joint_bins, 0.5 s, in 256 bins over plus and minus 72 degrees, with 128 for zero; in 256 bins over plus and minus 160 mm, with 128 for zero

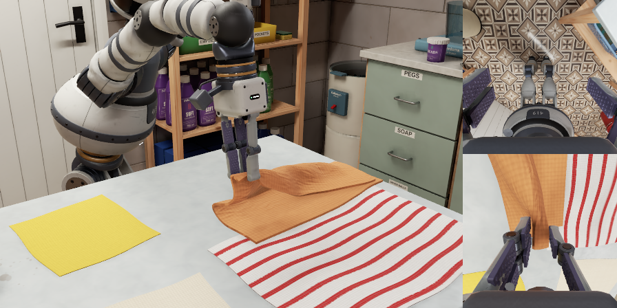R joints 156 28 -45 40 16 -81 -93, 436 -597 103, 11 -12 -99, 69 -71 16, 25. L joints 157 7 85 75 -45 -103 71, 344 -8 196, 0 0 -100, 0 -100 0, 120. Torso joints 388. Camera 543 -1384 451, -15 91 -38, 99 16 -1

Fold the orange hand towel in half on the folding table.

127 130 130 127 128 140 122 34 128 128 128 128 128 128 128 255 128
